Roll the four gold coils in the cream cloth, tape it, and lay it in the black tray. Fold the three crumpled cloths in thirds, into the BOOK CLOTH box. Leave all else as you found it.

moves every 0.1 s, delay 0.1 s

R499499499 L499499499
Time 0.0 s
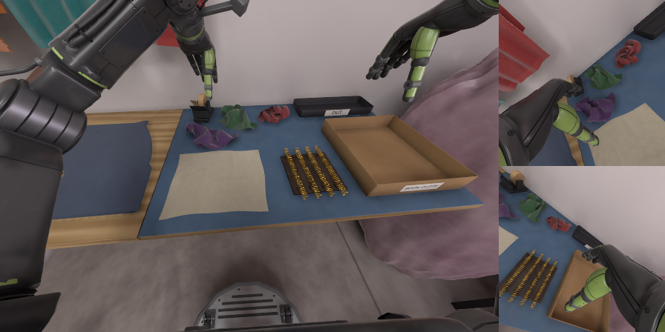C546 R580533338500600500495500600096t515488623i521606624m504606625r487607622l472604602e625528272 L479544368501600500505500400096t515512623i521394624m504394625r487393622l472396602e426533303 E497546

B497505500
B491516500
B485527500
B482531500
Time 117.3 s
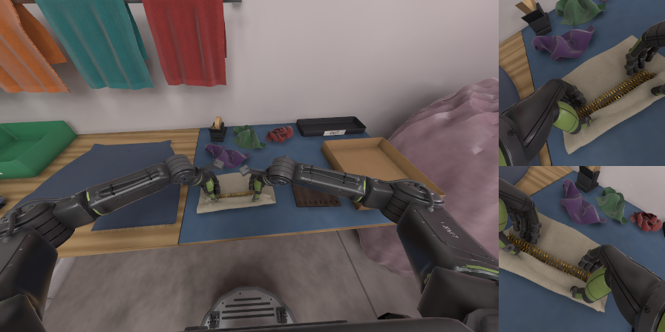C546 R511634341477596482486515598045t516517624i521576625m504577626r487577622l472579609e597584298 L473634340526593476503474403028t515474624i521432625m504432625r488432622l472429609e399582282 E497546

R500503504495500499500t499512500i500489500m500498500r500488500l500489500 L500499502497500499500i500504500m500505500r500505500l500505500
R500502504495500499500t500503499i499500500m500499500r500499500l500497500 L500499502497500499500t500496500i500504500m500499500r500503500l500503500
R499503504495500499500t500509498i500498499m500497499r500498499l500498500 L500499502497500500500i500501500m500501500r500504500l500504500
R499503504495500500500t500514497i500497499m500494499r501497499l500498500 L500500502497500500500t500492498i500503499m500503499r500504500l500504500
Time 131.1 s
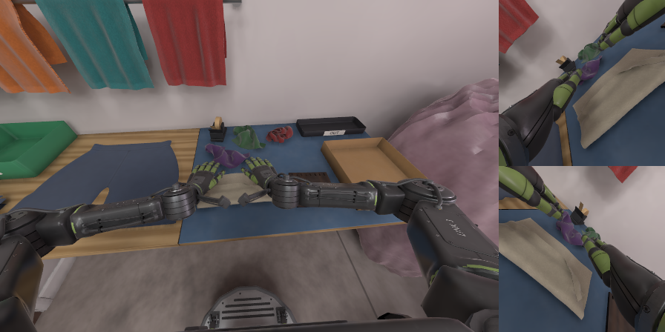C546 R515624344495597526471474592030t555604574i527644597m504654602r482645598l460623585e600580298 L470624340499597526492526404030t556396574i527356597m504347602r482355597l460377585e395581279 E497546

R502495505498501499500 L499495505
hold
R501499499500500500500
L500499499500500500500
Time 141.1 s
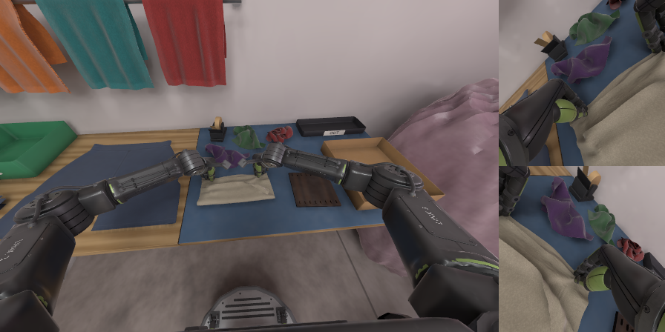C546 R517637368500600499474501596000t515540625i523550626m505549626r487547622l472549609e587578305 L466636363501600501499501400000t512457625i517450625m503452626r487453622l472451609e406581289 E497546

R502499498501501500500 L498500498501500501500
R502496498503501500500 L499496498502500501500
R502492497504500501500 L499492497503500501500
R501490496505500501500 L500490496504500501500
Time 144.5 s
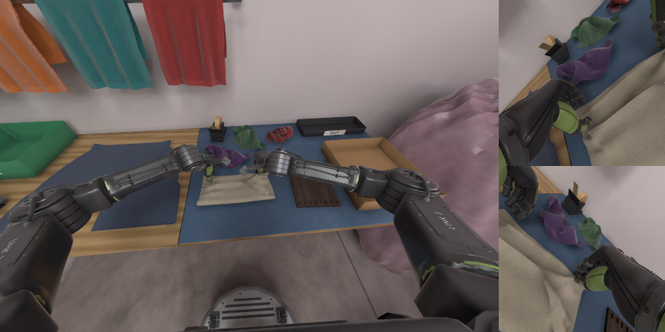C546 R517629364498599517474483595000t515541625i523550625m504550626r487547622l472549609e594579301 L466631362499600500498500400032t515476624i521430625m504430625r487430622l472427609e405579289 E497546

L500504500500499500500
L500506500
L500508500501500499500
L500507499501500499500
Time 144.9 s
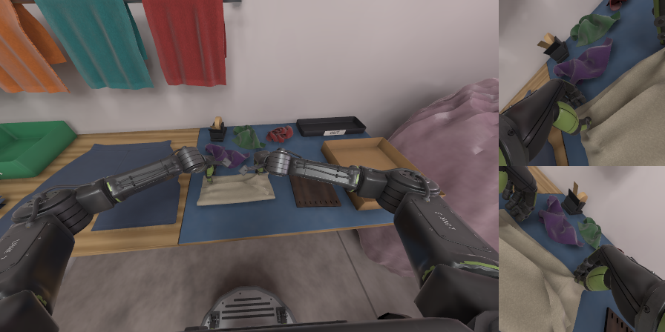C546 R517629364498599517474483595000t515541625i523550625m504550626r487547622l472549609e594579301 L466634362499600500499500400032t515476624i521430625m504430625r487430622l472427609e406580289 E497546

L499505499e501500501
L500502500
hold
hold
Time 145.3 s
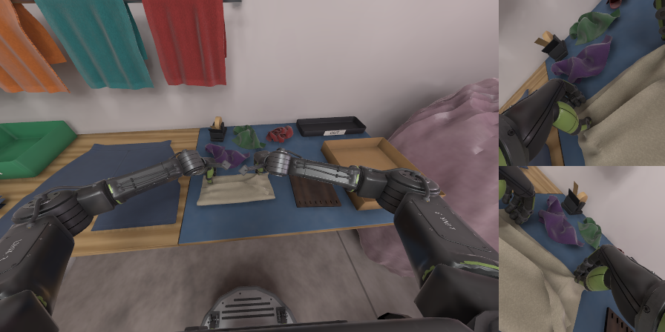C546 R517629364498599517474483595000t515541625i523550625m504550626r487547622l472549609e594579301 L466636362500600501499501400031t515476624i521430625m504430625r487430622l472427609e405581289 E497546

hold
L500500499
L500501499
L500502499
L500503499
L500503498
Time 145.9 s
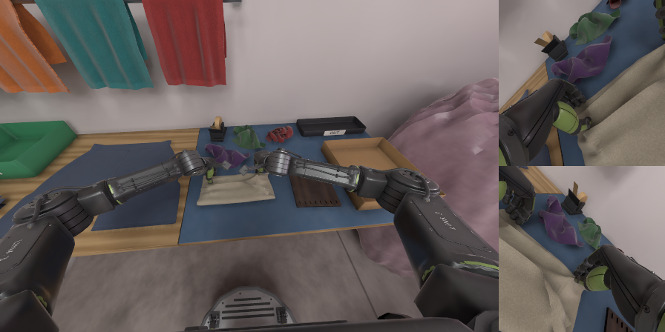C546 R517629364498599517474483595000t515541625i523550625m504550626r487547622l472549609e594579301 L466636363500600501499501400031t515477624i521430625m504431625r487430622l472427609e406581289 E497546

L500504498m500499500
Lt500500501
Li500499500r500503500l500504500
Lt501496500i500502500m500501500r500505500l500505500
Lt501492499i500504500m500503500l500505500
Lt501493499r500503500
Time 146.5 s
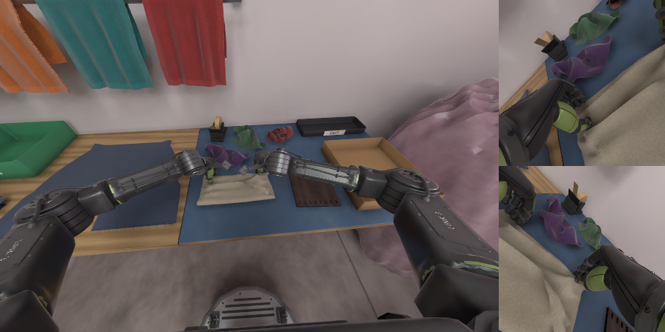C546 R517629365498599517474483595000t515541625i523550625m504550626r487547622l472549609e594579302 L466636363500600501499501400031t514476624i521430625m504430625r487432622l472431609e406581289 E497546

Lt501495499i500502500r500502500l500502500
L500503499m500501500r500503500l500503500
Lt501495499i500503500m500502500
Lt501489497i500506498m500503499
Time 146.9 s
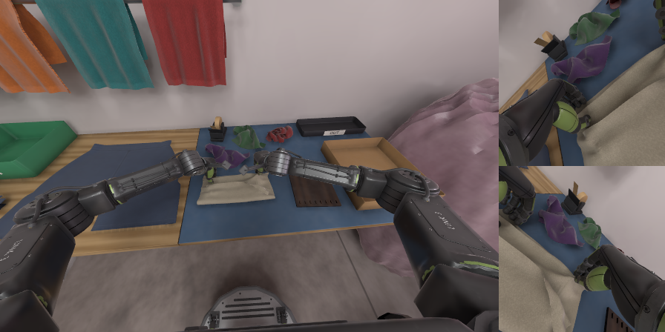C546 R517629365498599517474483595000t515541625i523550625m504550626r487547622l472549609e594579302 L466636363500600501499501400023t515471624i521434625m504433625r487436622l472434609e406581289 E497546

Lt502483495i500509498m500505499
L499503497t501486496m500505499r500502500l500501500
Li500505499l500502500
L500502498t500496499i500504499m500503500r500503500l500503500
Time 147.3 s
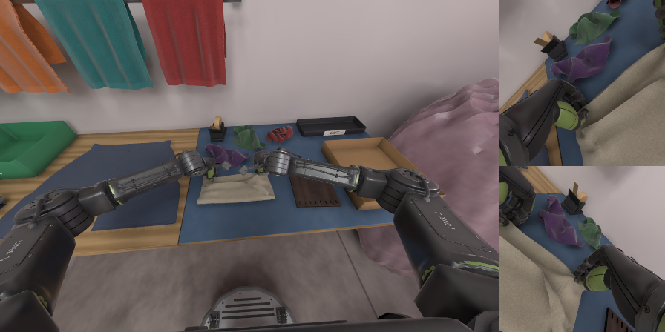C546 R517629364498599517474483595000t515541625i523550625m504550626r487547622l472549609e594579301 L466637363500600501499501400002t517456620i521441623m504439623r487438622l472436609e406581289 E497546

L500503498t500496499r500503500l500503500
Li500505499m500502500l500503500
L500504498t500495499m500502500r500502500
Li499506499r500502500l500502500
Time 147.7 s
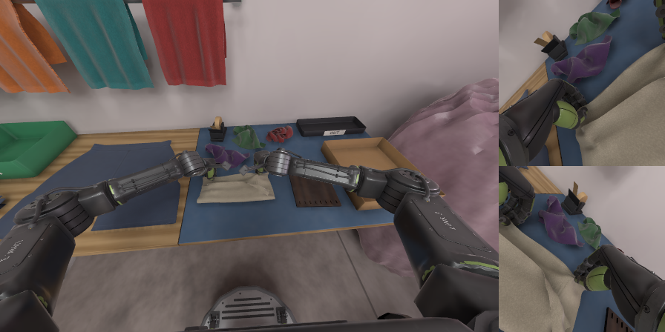C546 R517629365498599517475483595000t515541625i523550625m504550626r487547622l472549609e594579302 L466637363500600502499502400000t517455620i521442623m504442623r487442622l472440609e406581289 E497546

Lt500494498m500502500
Li500506499m500502500r500502500l500502500
L499504498t501493497i500507498m500503500
Lt501492497r500502500
Ll501501500
Li499507498l501502500
L500503497t501491497m501502500r500501500
Li500508498
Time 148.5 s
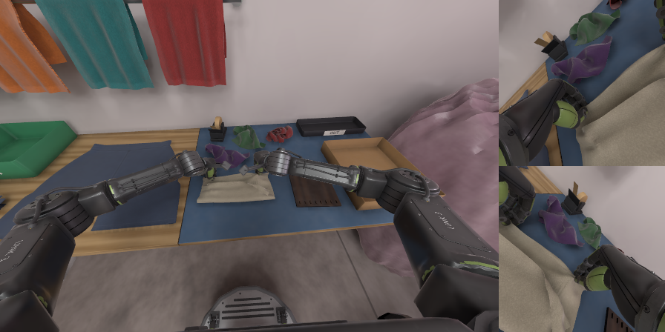C546 R517629365498599517474483595000t515541625i523550625m504550626r487547622l472549609e594579302 L466636363501600502499502400000t516456621i521443624m504445624r487445622l473443609e406581289 E497546

L499504498m500503499r500501500
Lt501490496i500509497r500501500l500501500
Lm500503499r500501500
Lr500501500
hold
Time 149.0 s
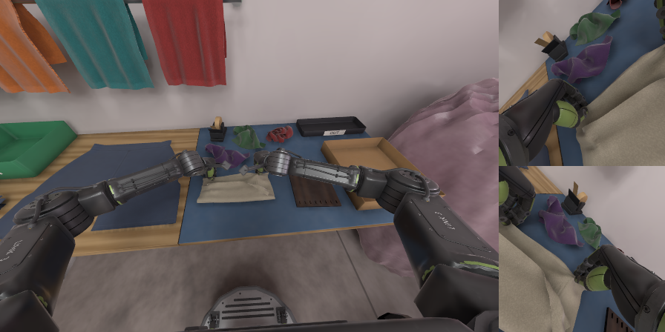C546 R517629365498599517474483595000t515541625i523550625m504550626r487547622l472549609e594579302 L466636363500600502499502400000t516456621i521443624m504446624r487447622l473445609e406581289 E497546

Li499509497
L500503497
Lm500503499
Ll500501500
Lt501489496r500501500
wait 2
L500501497i500510497m500504499
L500497496500500501500
L500493495502500501500t501489495r500501500l500501500
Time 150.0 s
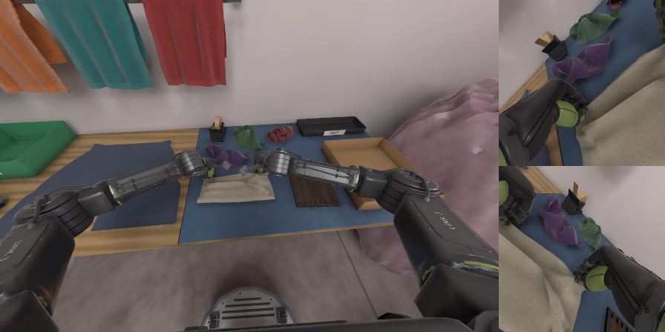C546 R517629365498599517474483595000t515541625i523550625m504550626r487547622l472549609e594579302 L466636362500600501499501400000t516455622i521443625m504446625r487448622l473446609e405581289 E497546

L501489495503500501500t501488495i499511496
L501488495503500501500
L501489496504500501500m501504498
L501491496505500501500
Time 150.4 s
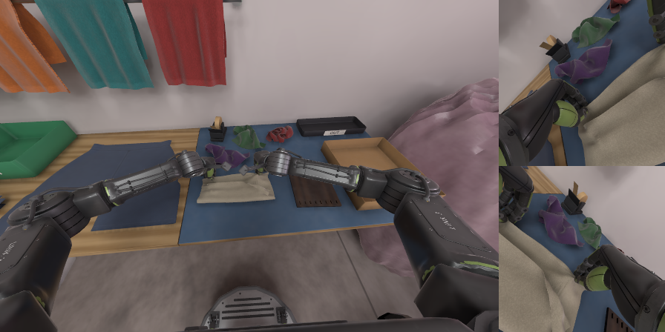C546 R517629364498599517474483595000t515541625i523550625m504550626r487547622l472549609e594579301 L466633361499600505499505400000t516455622i522444625m504446625r487449622l472447609e404580288 E497546

L500492495505500501500
L501493494505500501500m500504498
L501494495505500500500
L501496496504500500500
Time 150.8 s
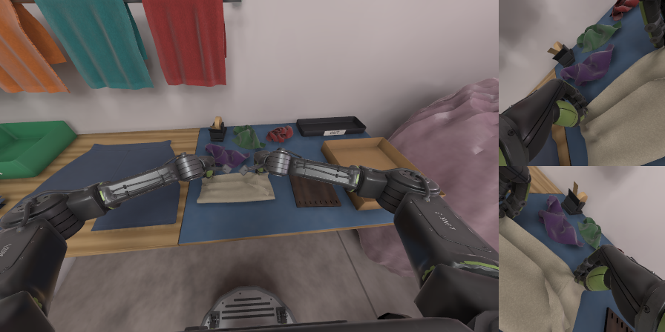C546 R517629364498599517474483595000t515541625i523550625m504550626r487547622l472549609e594579301 L466629359497599512499512401000t516456622i522444625m504446625r487449622l473447609e402580286 E497546

hold
hold
hold
hold
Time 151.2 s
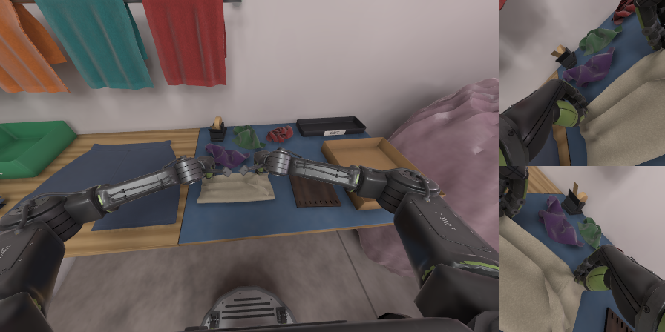C546 R517629364498599517474483595000t515541625i523550625m504550626r487547622l472549609e594579301 L466629359497599516499516401000t516456622i522444625m504447625r487449622l473447609e402581286 E497546

R501498498 L500498498501500500500
R501497497501500500500 L500497497
R501495496 L500496496501500500500
R500494495502500501500 L501494496502500500500
